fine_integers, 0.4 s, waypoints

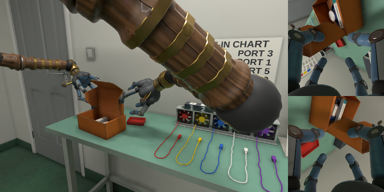R 676 -31 158, 5 82 -57, 50 48 72, 82, tips 0 -50 179, 51 -1 179, 0 51 179, -52 0 179. L 712 258 159, -15 -81 -56, -37 58 -73, 81, tips 0 51 179, 51 0 179, 0 -51 179, -51 0 179. Base. Camera -36 -491 416, 85 46 -25, 47 -88 0
67578,-3069,15827,-7087,-25252,-13350,8208,0,-5035,17854,5059,-63,17893,46,5133,17874,-5151,-34,17921,71162,25844,15883,3821,-25060,12639,8147,0,5053,17877,5085,32,17924,-21,-5054,17883,-5106,-11,17925,0,0,0

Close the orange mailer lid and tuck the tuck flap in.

67015,-362,15711,-6953,-25440,-13503,8188,0,-5087,17916,5083,-38,17902,62,5167,17878,-5197,36,17938,69969,23397,15842,3649,-25237,12814,8124,0,5100,17880,5070,-23,17820,-40,-5080,17889,-5089,-23,17929,0,-1,4
